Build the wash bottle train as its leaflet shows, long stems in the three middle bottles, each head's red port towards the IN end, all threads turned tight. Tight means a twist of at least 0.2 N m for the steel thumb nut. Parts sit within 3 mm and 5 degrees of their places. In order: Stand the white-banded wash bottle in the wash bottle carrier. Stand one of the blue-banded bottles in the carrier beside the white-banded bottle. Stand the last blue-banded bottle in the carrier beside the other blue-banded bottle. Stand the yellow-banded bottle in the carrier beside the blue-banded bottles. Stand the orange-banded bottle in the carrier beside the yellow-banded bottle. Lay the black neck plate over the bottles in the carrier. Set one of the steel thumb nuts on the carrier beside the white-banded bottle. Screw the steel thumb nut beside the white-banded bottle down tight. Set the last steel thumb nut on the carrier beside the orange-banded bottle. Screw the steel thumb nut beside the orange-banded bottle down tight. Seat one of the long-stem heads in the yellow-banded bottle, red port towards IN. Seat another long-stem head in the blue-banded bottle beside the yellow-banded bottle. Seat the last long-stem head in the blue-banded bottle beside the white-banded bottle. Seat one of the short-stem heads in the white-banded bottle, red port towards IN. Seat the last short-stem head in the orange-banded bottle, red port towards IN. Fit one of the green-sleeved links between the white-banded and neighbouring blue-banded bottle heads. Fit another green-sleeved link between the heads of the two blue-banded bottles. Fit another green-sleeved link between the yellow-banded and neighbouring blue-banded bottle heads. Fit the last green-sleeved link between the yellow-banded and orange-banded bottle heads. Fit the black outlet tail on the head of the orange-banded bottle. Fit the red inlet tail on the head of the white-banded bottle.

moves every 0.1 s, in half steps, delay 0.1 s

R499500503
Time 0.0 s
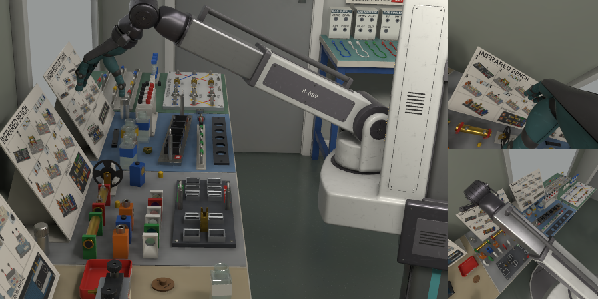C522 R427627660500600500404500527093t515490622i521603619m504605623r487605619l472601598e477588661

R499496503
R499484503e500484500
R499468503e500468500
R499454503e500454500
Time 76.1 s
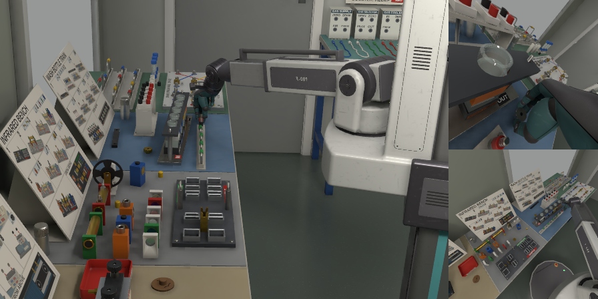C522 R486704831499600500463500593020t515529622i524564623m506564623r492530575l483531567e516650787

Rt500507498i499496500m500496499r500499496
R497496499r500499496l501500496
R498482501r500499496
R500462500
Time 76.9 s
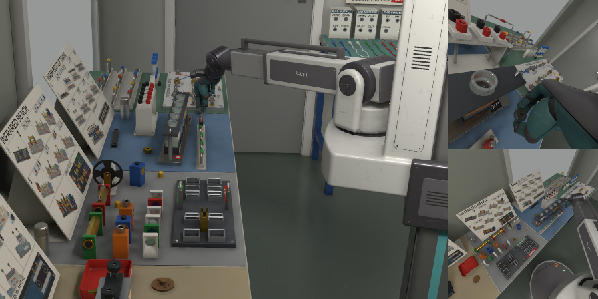C522 R486691831499600500464499593020t515529621i523564623m506564623r492528567l483530559e516639786

R479420445500486500500m500494498r499500497
R469444422500470500500t501512497i499494499
R462470405500462500500
R461486399500460500500
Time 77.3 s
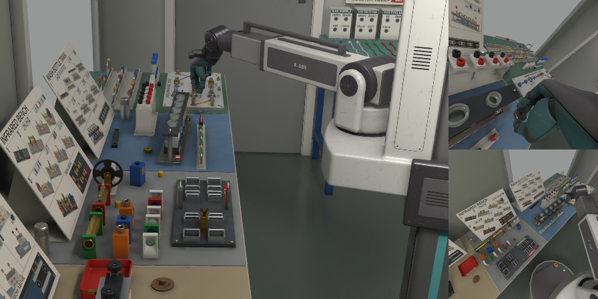C522 R482674820499600501454499589019t515530621i523564623m506564623r492528564l483531557e516624778

R461496396500458500500
R461498396500458500500
R461498396499460498500
R460498397497460499500
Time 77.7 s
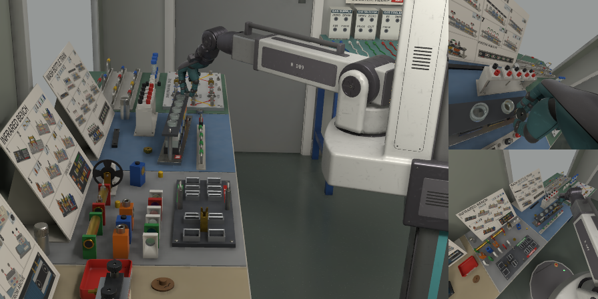C522 R475671798500600501430499572019t515529622i524563623m506564623r492528564l483531556e515623763

R459498396498458501500
R461498396498458501500
R461498396498458501500
R460498397498458501500
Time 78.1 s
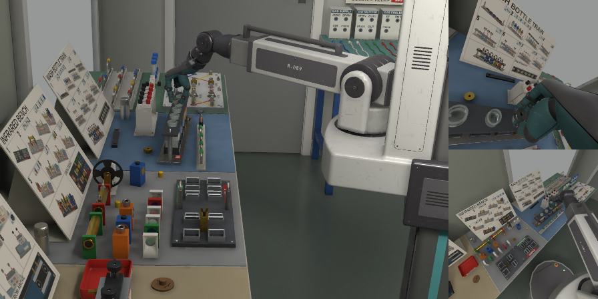C522 R466671776500600501412499548019t514529622i524563623m506564623r492528564l483531556e513622750

R460498397499458498500
R460498397499460498500
R460498397498460501500
R460498397498458501500
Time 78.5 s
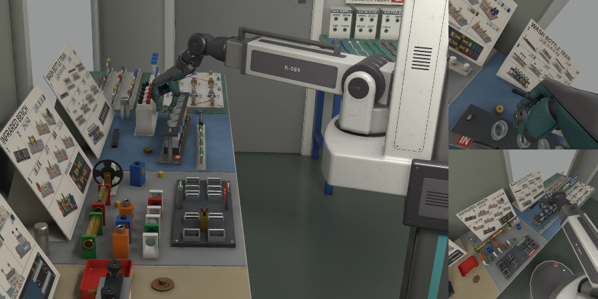C522 R458670754500600502402500521019t514529622i524563623m506564623r492528564l483531556e508621739

R461498396497458499500
R459498396497458499500
R459500396497458499500
R460500397498458501500
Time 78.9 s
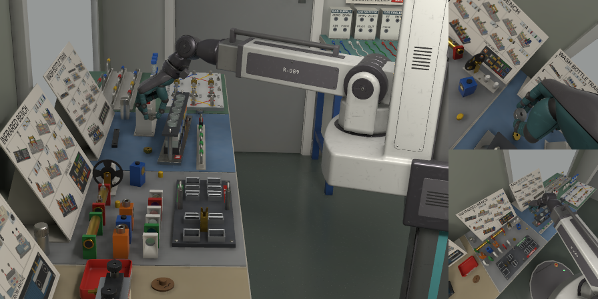C522 R450669732500600501400500491019t514529622i524563623m506564623r492528564l483531556e501620728

R460498397498460501500
R460498397498460501500
R460498397497460499500
R460498397497458499500
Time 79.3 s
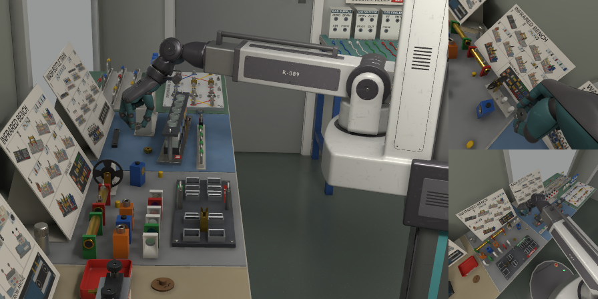C522 R442668711499600502407500462019t514529622i524563623m506564623r492528564l483531556e491620717

R460498397499458498500
R460498397498460501500
R460498397498460501500
R461498399497458499500
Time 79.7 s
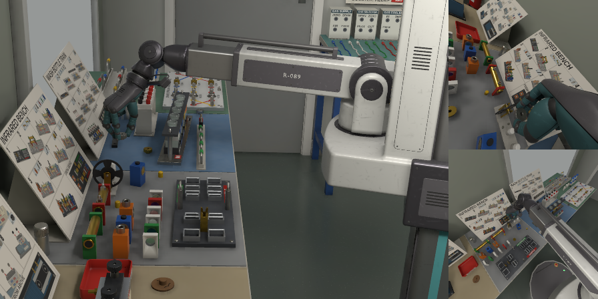C522 R434668689500600501422501437019t514529622i524563623m506564623r492528564l483531556e478619705

R460498402497460499500
R463498410498464501500
R472498428500472500500
R480500451500480500500
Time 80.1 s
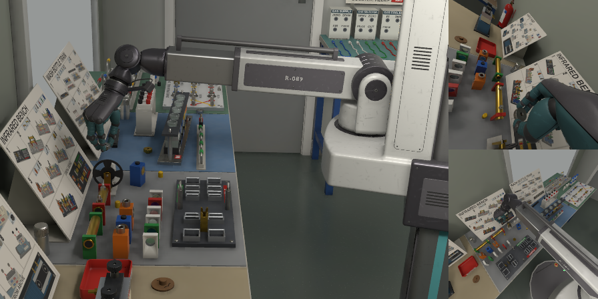C522 R426667668499600501444500417019t514529622i524563623m506564623r492528564l483531556e464618692

R489500476t501510497i499495499m500495499
R496500493497496499500t501508497i499496499m500496499
Rl500500501
Rr500501499
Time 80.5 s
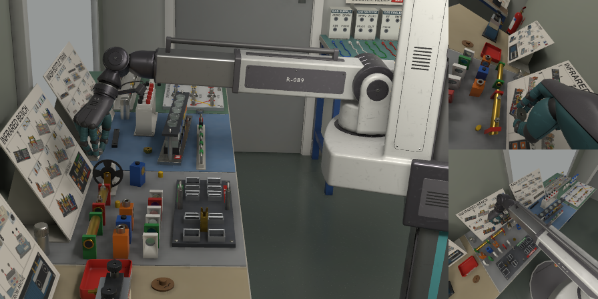C522 R424667661500600501452501412019t514529622i524563623m506564623r492528564l483531556e459618687

hold
hold
R500498504
R502498506
hold
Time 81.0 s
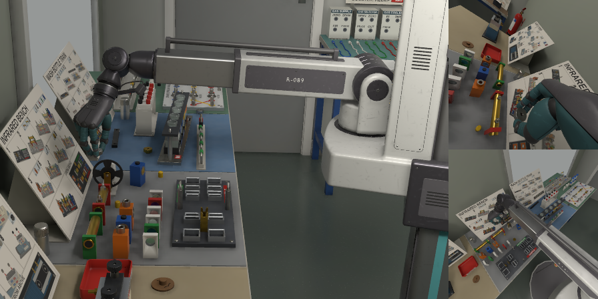C522 R424667661500600501452500412019t514529621i524563623m506564623r492529564l482531557e459618687

R499500503
hold
hold
B499498500
B498491500
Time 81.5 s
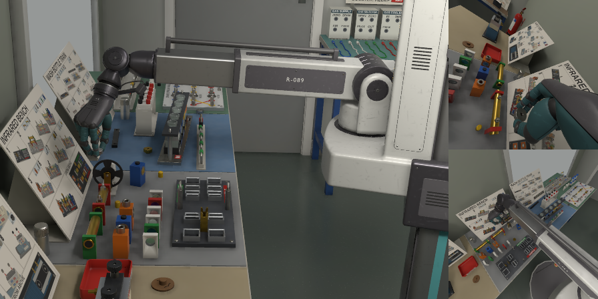C522 R424667661500600501452500412019t514529621i524563623m506564623r492529564l482531557e459619687

B495481500
B492470500
B490461500
B488452500
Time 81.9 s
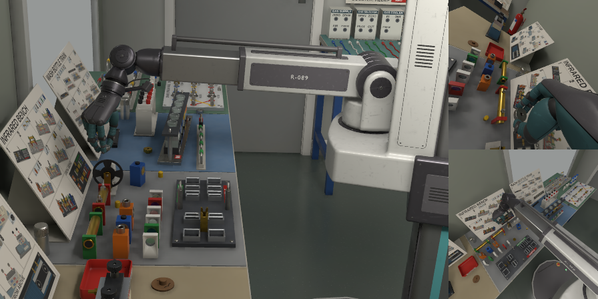C522 R428667670500600501452500412019t514529621i524563623m506564623r492529564l482531557e463618694

B487446500
B485440499
B484437499
B483435500
